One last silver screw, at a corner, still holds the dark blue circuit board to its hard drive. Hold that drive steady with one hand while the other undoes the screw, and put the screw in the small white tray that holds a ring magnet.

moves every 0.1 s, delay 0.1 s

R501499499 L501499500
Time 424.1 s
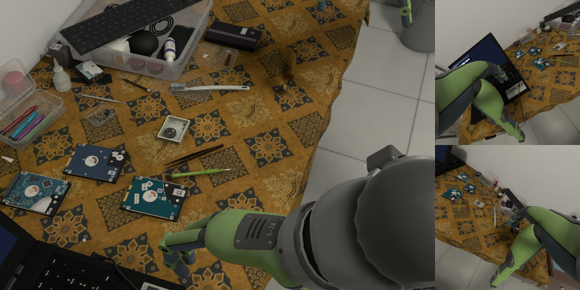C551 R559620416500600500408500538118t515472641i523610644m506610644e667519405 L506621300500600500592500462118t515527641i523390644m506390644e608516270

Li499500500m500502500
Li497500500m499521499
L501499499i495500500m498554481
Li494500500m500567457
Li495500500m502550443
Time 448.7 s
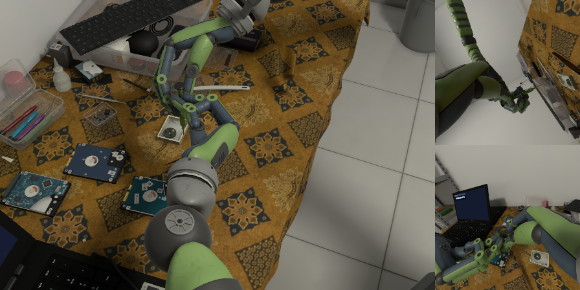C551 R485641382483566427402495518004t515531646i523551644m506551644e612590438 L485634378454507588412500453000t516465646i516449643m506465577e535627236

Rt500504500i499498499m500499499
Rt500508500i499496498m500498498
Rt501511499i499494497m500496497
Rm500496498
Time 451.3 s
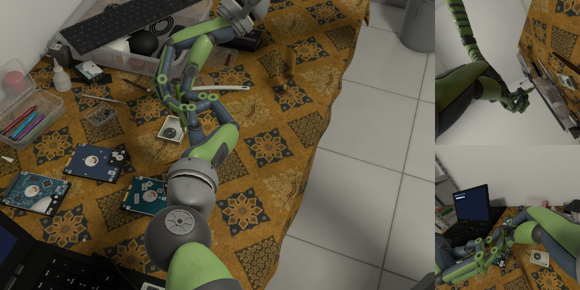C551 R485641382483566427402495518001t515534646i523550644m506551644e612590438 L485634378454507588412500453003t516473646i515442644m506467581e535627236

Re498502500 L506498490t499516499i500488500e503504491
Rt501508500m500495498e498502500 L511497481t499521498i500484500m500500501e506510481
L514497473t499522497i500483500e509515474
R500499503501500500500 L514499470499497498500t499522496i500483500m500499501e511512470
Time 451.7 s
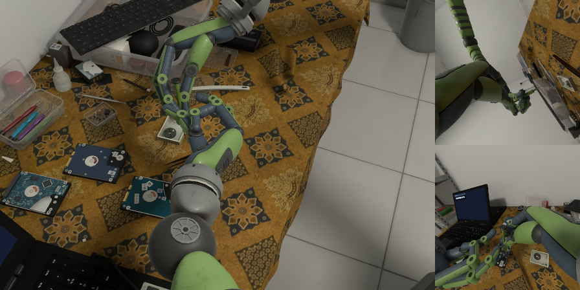C551 R485641382483566427402495518001t515534646i523549643m506550644e612590438 L487634375453507588412500453024t517486646i515428644m506467582e536628233

R498499507503500502500 L509502472497494496500t499520496i500485500e511507472
R495499515507499505500e499503500 L499507481494488493500e508495479
R492499523510498508500e498507503 L489512490491482490500e504477489
R489499531514497511500e499510505 L481517498489477487500m500500499e501456501
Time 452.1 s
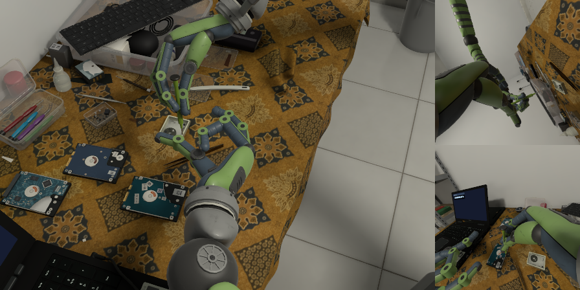C551 R484641385482569430402491517001t515534646i523549643m507550644e612591438 L489635366447513584416502446052t516505644i515410644m506466583e540630223

R487500536516497513500 L476519502489475486500e499438512
R486500537517497513500 L473520504488474485500t499503499m501501499e499426525
R486499538517497514500 L472520504488473485500
R487500537517497513500 L471520504487473485500
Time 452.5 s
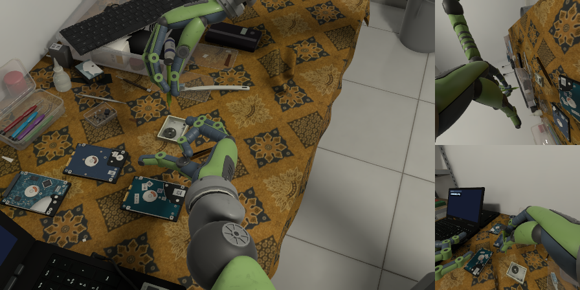C551 R479642397474577442404475510001t515534646i523549643m507550644e612594440 L480643366430533563435506425054t516507643i515410644m507466581e540613225

R488501535516497513500 L471519504488473486500
R490500527513498510500 L471517504488474487500
R493500520509498507500 L471517504489475487500
R497499511505499504500 L472516507491479490500
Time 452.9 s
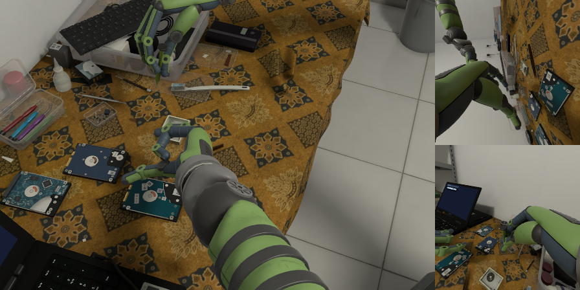C551 R475642408465582454408462502001t515534646i523549643m507550644e612599442 L470652366422552535460503408055t515508643i515410644m507467581e542588243

L474518512493484492500
L478522518495490495500
L481524522
L483526524
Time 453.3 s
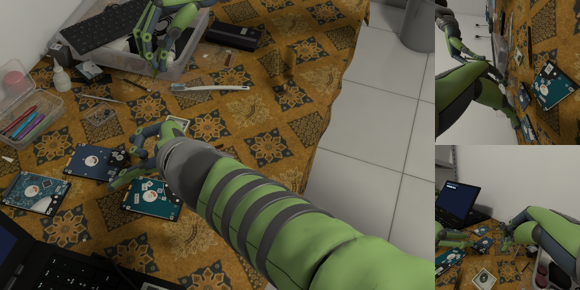C551 R474642410463582457409459500001t515534646i523549643m507550644e612600443 L461659369423561517477499403055t515508643i515410644m507467581e545577264

L484525524
L488521520
L491515516
L495509509
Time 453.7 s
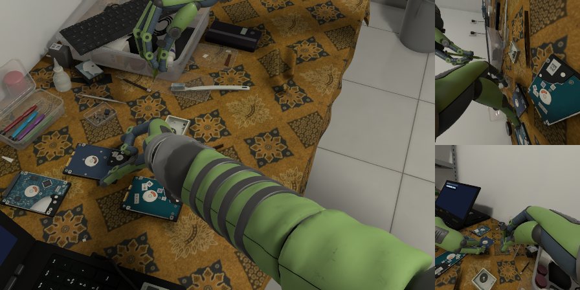C551 R474642411463582457409459500001t515534646i523549643m507550644e612600443 L456667377423562516478498403055t515508643i515410644m507467581e542585275

Rt502509499i499496498m499495497
hold
hold
hold
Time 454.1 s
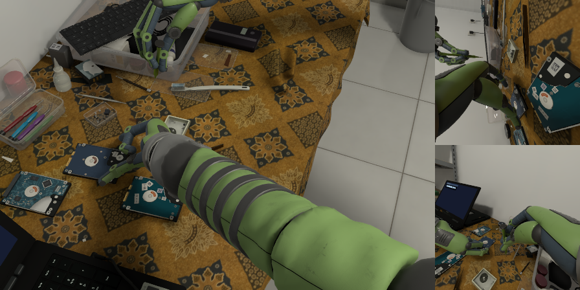C551 R474642410463582457409459500001t516534646i523550644m506550644e612600443 L455669379423562516478498403055t515508643i515410644m507467581e541588277

hold
hold
R500499499
R500499498t501506500
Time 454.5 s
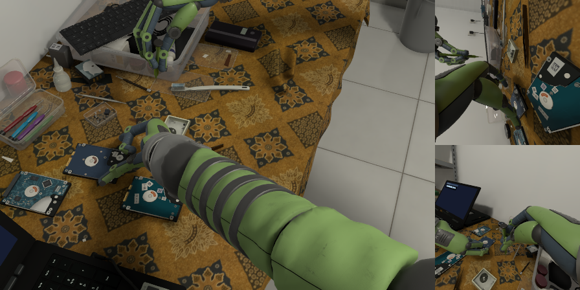C551 R474642410463582457409459500001t516534646i523550644m506550644e612600443 L455669379423562516478498403055t515508643i515410644m507467581e541588277

Rt500504500i499496499m500496498 L500499498
hold
Rt500505500
hold
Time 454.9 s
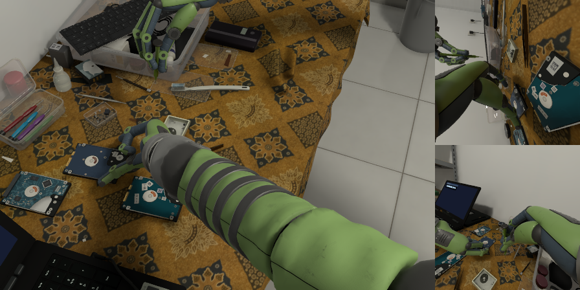C551 R474642410463582457409459500001t516533646i523550644m506549644e612600442 L454669378423562516478498403055t515508643i515410644m507467581e541588277

hold
L501500500
L501503500
L500507500
L499510500
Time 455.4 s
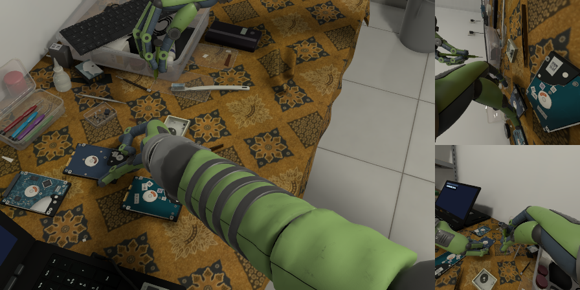C551 R474642410463582457409459500001t516533646i523550644m506549644e612600442 L454670378423562516478498403055t515508643i515410644m507467581e541588277

L499512500
L499512500
L500510500
L500507500
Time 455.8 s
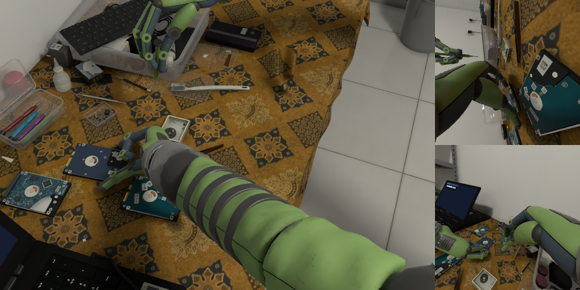C551 R474642410463582457409459500001t516533646i523550644m506549644e612600442 L454674378423562516478498403055t515508643i515410644m507467581e540591277

L501504500
hold
hold
Li501499500
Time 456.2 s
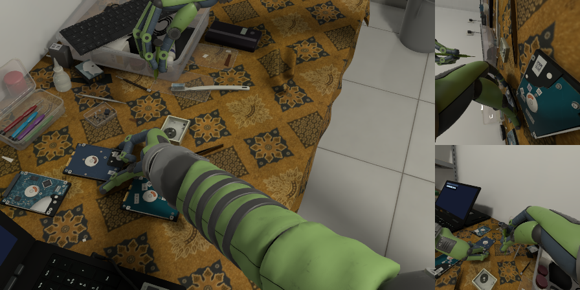C551 R474642410463582457409459500001t516533646i523550644m506549644e612600442 L454675379423561517478498403055t515508643i514410644m507467581e539593277

hold
Li502499500
Lt500495501i501505500
Lt500489502i501511500
Rt499506500m500498499 Lt500488502i501512500
Lt500488502i501512500
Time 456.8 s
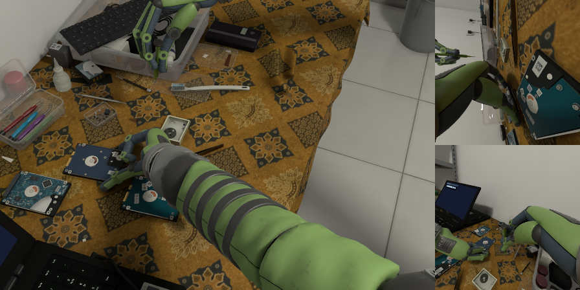C551 R474642410463582457409459500001t516533646i523550644m506549644e612600442 L454675379423561517478499403046t515502645i514415644m507467581e539593277

Lt500499501i501502500m500500499
Lt501497501i501506499m500500496
Lt501495501i501507499
Lt501493501i501508499m500500496
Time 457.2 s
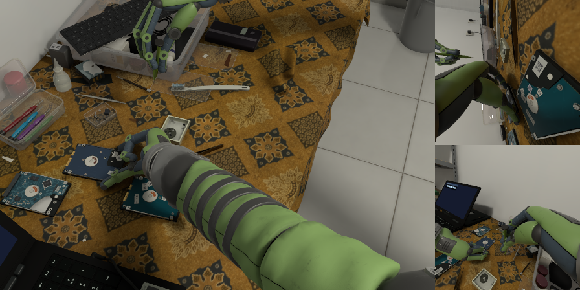C551 R474642410463582457409459500001t515533646i523549644m506550644e612600442 L454675379423561517478498403045t515501645i514416644m507466580e539593277

Li501508499m500500496
Rm500496498 Lm500500496
Rt500506499 Lm500500496
Lm500500496
Rt500507499i499496498
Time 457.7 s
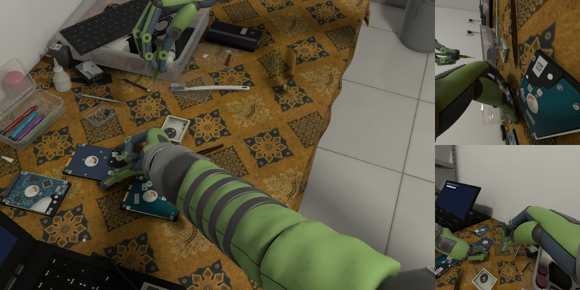C551 R474642410463582457409459500001t515533646i523549644m506550644e612600442 L454675379423561516478498403043t514499645i514417644m507465574e539593277

L501501498500501500500m500500496
L502501498500503500500
L505501499500506500500t502494501m500499496
Rt501507500 L507501499500508500500
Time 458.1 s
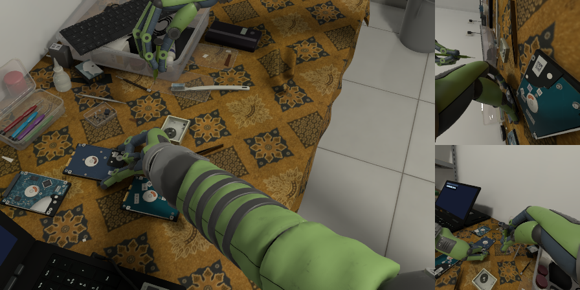C551 R474642410463582457409459500001t515534646i523549644m506550644e612600442 L454675379423561517477498403043t514499645i515417644m507465570e539593277

L509501499500511499500
Rt501508500i499496498 L510501500500512499500m500499498
L510501500500513499500
L510501500501513500500t504495502
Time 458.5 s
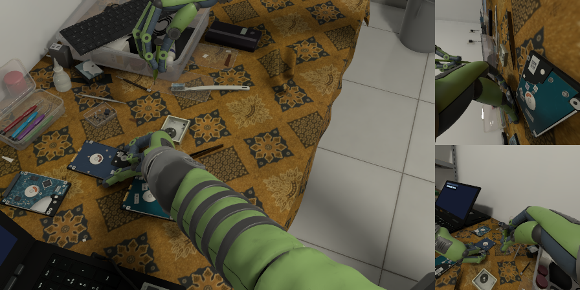C551 R474642410463582457409459500001t515534646i523549643m506550644e612600442 L456675379425561525467498406043t514499645i515418643m507464567e537597271

L510501500501513500500e494519485
L510501500501513500500e495518487
L510501501500512499500e496516491
L510501501500511499500e496517492
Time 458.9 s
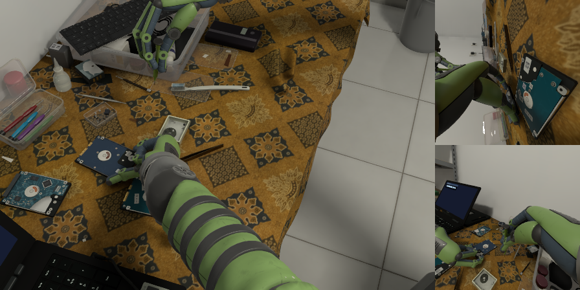C551 R474642410463582457409459500001t515534646i523549643m506550644e612600442 L459675380429561535454497411044t514500645i515419643m507463566e535602266

L508501501500509499500e497515494
L506502500501507499500e498512495
Lt504493502i499504500e499508497
hold
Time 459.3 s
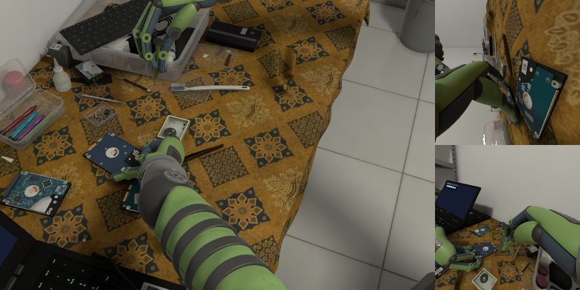C551 R474642410463582457409459500001t515534646i523549643m506550644e612600442 L461675380433561542445497417044t514501645i515420643m507463566e534605264

L503501500
hold
hold
L500499500500500500500
hold
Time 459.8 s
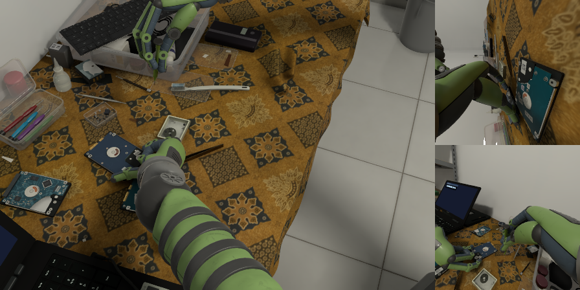C551 R474642410463582457409459500001t515534646i523549643m506550644e612600442 L462675380434561544443498418045t514501645i514420644m507463566e534606263

hold
Lt504492501
Lt503492501
L501499500500500500500
Lt502495502i501503500m500501501
Lt501496501m500501502
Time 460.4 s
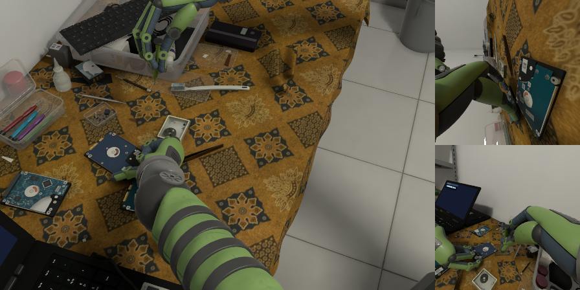C551 R474642410463582457409459500001t515534646i523549643m506550644e612600442 L461674380434561544443497418042t516499645i514420644m507463566e534605263

Lt499496501m500501503
Lt499494501i501504500
Lt500498501i500502500m500500499
Lt502501500i500499500
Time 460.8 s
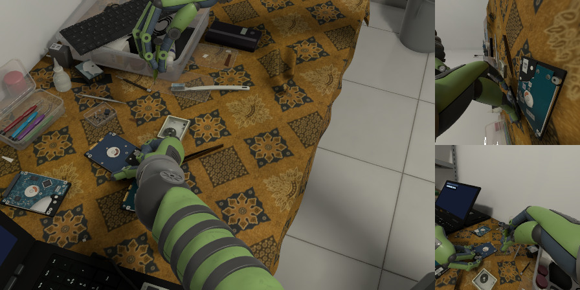C551 R474642410463582457409459500001t515534646i523549643m506550644e612600442 L461674380434561544443497418040t515498645i514421644m507464569e534605263

Lt502502500i500498500
Lt502502500i500497500
Lt501503500i500497500
Lt501505499i500494500m500500501
Lt500507498i500494500m500501507
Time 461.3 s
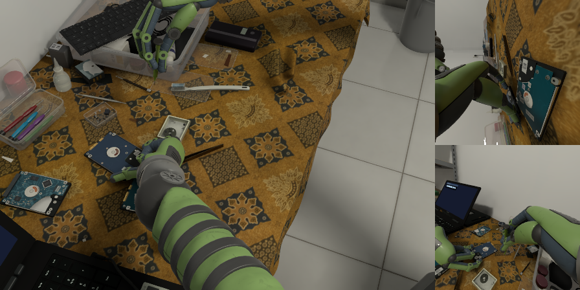C551 R474642410463582457409459500001t515534646i523549643m506550644e612600442 L461674380434561544443497418046t516502645i514418644m507464567e534605263

Lt500506498i501496500m500502509
Lt499502499m500502509
Lt499499500m500501507
hold
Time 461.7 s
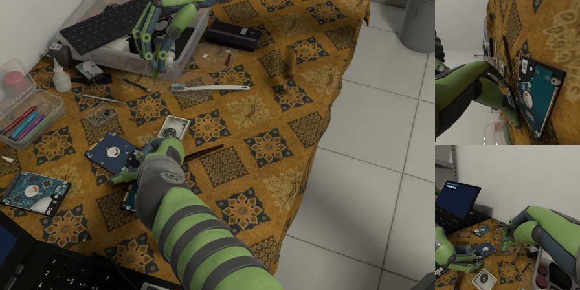C551 R474642410463582457409459500001t515534646i523549643m506550644e612600442 L461675380434561544443497418054t516508643i515412644m507467577e534605263

hold
L502499500
L503498500500501499500m500500501
L503491500
L502482499
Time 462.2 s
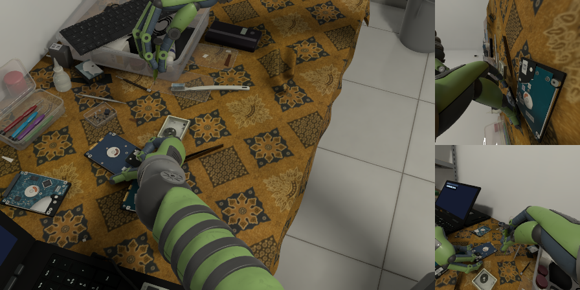C551 R474642410463582457409459500001t515534646i523549643m506550644e612600442 L462674380434561544443498418052t515507644i515412644m507467580e534605263

L501478499
L501480499
L501487499
hold
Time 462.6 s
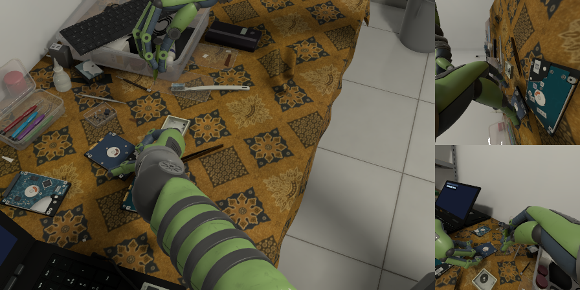C551 R474642410463582457409459500001t515534646i523549643m506550644e612600442 L462668380435562544443498418052t515507644i515412644m507467581e535602263

hold
hold
L499494498t500498500i500502500
Rt501514498i498493497m500494497 L497490496501499499500t500495501i500505500
Rt501519498i498490496m500493496 L495484495503496496500t500495501i500505500
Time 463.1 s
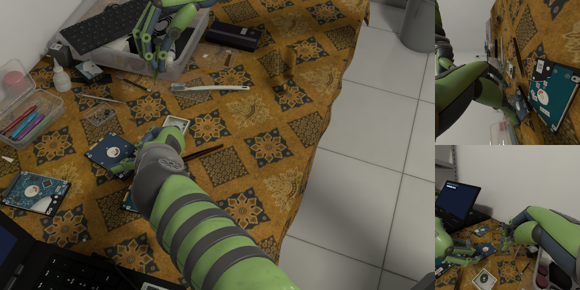C551 R474642410463582457409459500001t515534646i523549643m506550644e612600442 L462667380435562544443498418050t515505644i515413644m507467581e535600263

Rt501519498m500492496 L494482494505493491500t500495501i500505500
Rt501520498i498488496m500490496 L493484495508488484500t499495501i500505500
Ri498490496m499489495 L493488497510484478500t499495501i500505500
Rt502519497m499488494 L493493498512481474500t499495501i500505500
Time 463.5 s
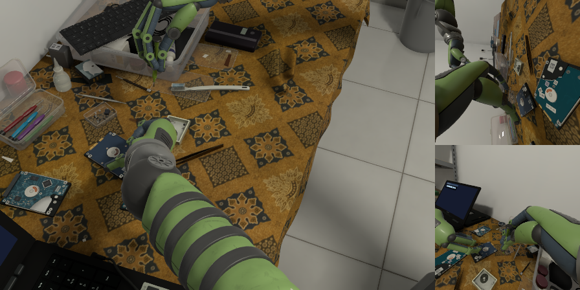C551 R474642410463582457409459500000t514536646i523547643m507551645e612600442 L460662378439567542451509413042t515500645i515420644m507466581e536599262

L493495499513480472500i500505500
L493496498514480471500t500496500i500505500
L493497498514479471500t500496500i500505500
L492496498514479472500t500496500i500505500
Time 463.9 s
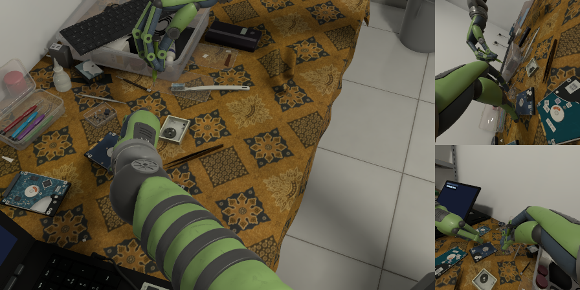C551 R474642410463582457409459500000t514537646i523546643m506551645e612600442 L458662378453578540478534409035t515496646i515426644m507466581e536599263

L493497498514479472500t499495501i500505500
R499499499 L492497498514479472500t499495501i500505500
R496500497 L493497497514479471500t499495500i500505500
R490501494 L492497497514479471500t499496500i500505500
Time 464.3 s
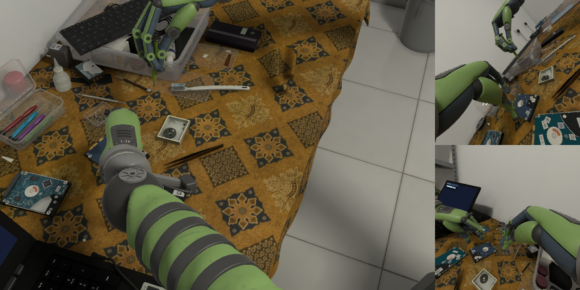C551 R473642410463582457409459500000t514537646i523546643m506551645e612600442 L456661377470585544514549414028t516492646i515433644m506466581e535600263

R483503491 L493498497513479471500t499496500i500505500
R477505488 L493498497513479472500t499495500i500505500
R473505486500501501500 L493499497513479472500i500505500
R472506485i498493497m500487493 L493499497514479472500t499495500i500505500
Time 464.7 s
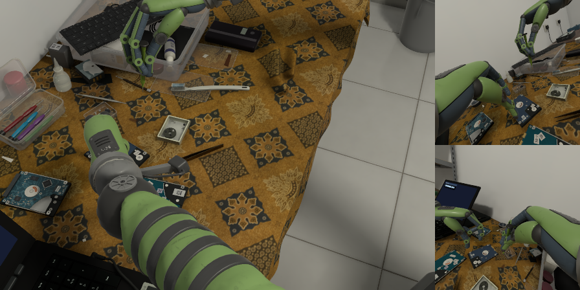C551 R467644407463582456409459500000t514537646i523546643m506551645e607603439 L454661377487585551550550430022t516489646i515439644m506465581e536599264

R471505485 L493499497514479471500t499495500i500505500
R471506485 L493500496514479471500t499495500i500506500
R473507485 L494499496514479471500t498495500i500506500
R478508486 L494500496513479472500t498495500i500506500
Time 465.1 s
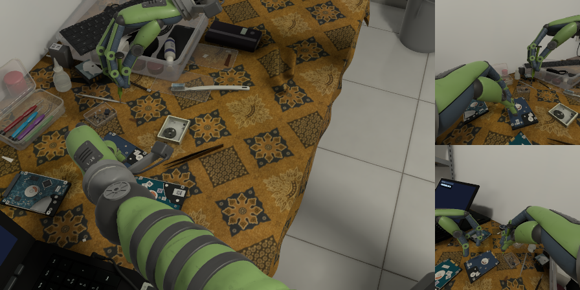C551 R458646403463582457409459501000t515537646i523546643m506551645e598608429 L453661377501578563579538452015t517485647i515445644m506465581e536598265

R484510488 L495500497513479472500t498495500
R491511491500501501500 L495501497513479472500t499495500
R497512493 L496502498513480473500t499495500
R500510495 L497506501510484478500t499495500
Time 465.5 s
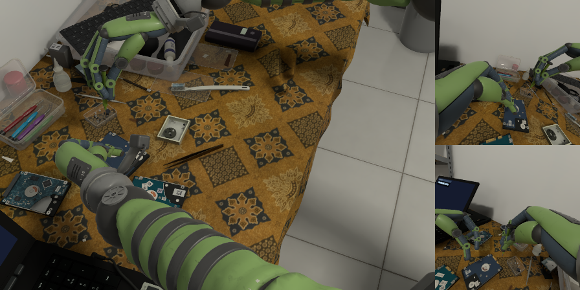C551 R452649399462582457409459501000t515537646i523546643m506551645e591613421 L451661376508566575596514478009t516481647i515450644m506465581e537594268

R501508497 L499511506507488484500t499495500
L501517511504493490500t499495500
R502501499 L503521515t499495500
L503523516t498495500
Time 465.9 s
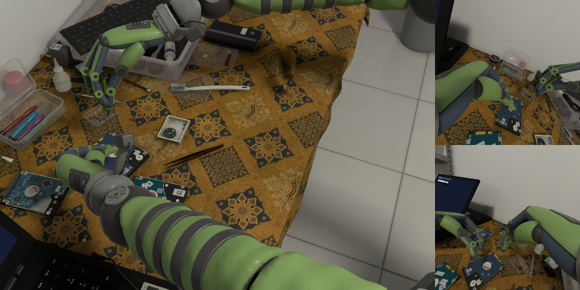C551 R452652398462582457409458501000t515537646i523546643m506551645e591615421 L450664379509558581600497491005t517477647i515450644m506466581e538594273

L503522517t499496499m500501501
L503518514t499496499
R501499499 L502513510t499496499
Rt503519498i497494497m499486492 L502506506t499495499
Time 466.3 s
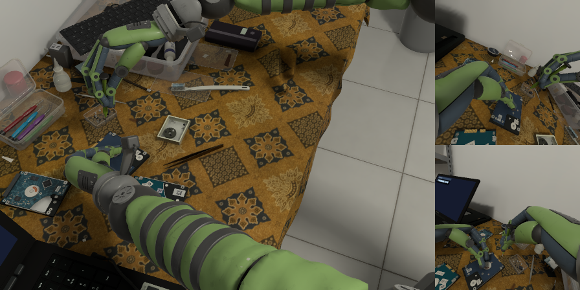C551 R452652398462582457409458501000t515537646i523546643m506551645e591615421 L451671384509557581600496491000t517472646i515450644m506466581e536600277

L502503502t499497499i500503498m500501500
Li500500499m500501501
Lt499500499i500499500
Rt502512498i499496498m500488493
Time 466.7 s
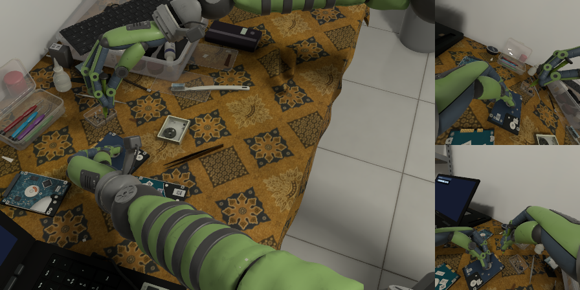C551 R452652398462582457409458501000t515537646i522547643m505551645e591615421 L451673385509557581600496491000t517468646i515451643m506466582e536602278

Rt502511498
hold
Rm500489494 Lt498502499
R502498500
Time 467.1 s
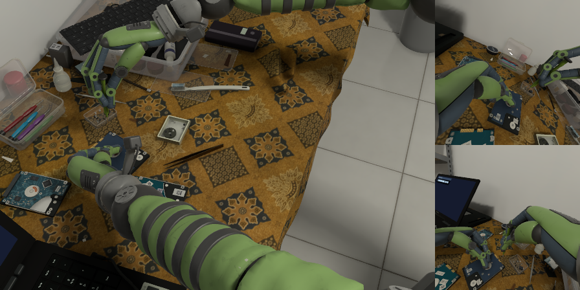C551 R452652398462582457409458501000t515536646i522547643m505550644e591615421 L451673385509557581600496491000t517466646i515450644m506466582e536602277

hold
hold
R502499500
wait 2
Lt498503500
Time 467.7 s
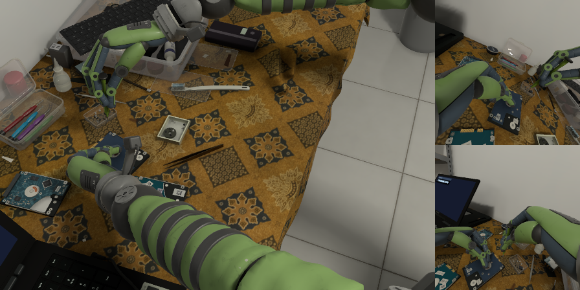C551 R452652398462582457409458501000t516536646i522547643m505550644e591614422 L451673385509557581600496491000t517466646i515450644m506466582e536602277

Rt500513499i499496499 L501500500m500500499
L501501500
L501502500t499501500
L501502500
L501502499
